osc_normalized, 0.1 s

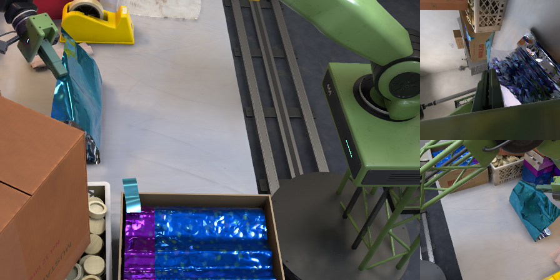R 848 19 925, -55 75 -38, 36 -20 -91, 1. Base. Camera 731 987 1821, -16 -65 -74, -99 10 13

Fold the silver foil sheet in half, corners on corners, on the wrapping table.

[0.010, 0.000, -0.009, 0.014, -0.083, 0.026, 0.99, 0.000, 0.000, 0.000]
